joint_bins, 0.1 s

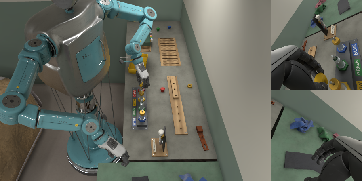R joints 87 67 -106 103 51 -43 55, 509 -360 202, 0 0 -100, 100 0 0, 42, tips 15 18 124, 24 75 126, 7 76 125. L joints 60 52 -94 133 19 -67 71, 355 138 154, 0 0 -100, -92 38 0, 19, tips 15 -28 124, 23 -61 126, 6 -63 125. Torso joints 420. Base. Camera 843 -773 1139, -36 61 -71, 87 50 -1

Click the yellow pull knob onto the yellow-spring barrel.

128 128 128 128 128 128 128 112 128 128 128 128 128 128 128 128 128 128 128 128 129 128 128 128 12 128 128 128 128 128 128 128 128 128 128 128 128 128
